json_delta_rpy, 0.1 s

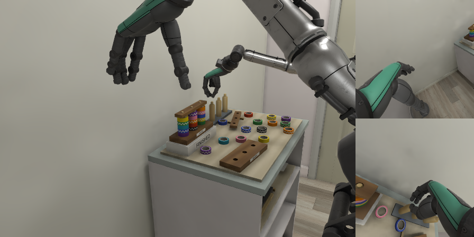R 688 -308 157, 6 0 -100, 99 -13 6, 4, tips 16 38 122, 23 57 124, 6 57 123, -10 40 65, -21 39 58. L 406 436 422, 0 0 -100, -100 0 0, 96, tips 15 12 123, 21 -106 124, 4 -106 125, -13 -107 122, -28 -104 102. Base. Camera 105 811 532, 53 -77 -36, -83 -55 -5

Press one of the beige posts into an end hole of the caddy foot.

{"right": {"position": {"x": 1.3, "y": -5.7, "z": -4.4}, "grip": 0.16, "thumb": {"thumb_x": 0.1, "thumb_y": -1.0, "thumb_z": 0.5}}}
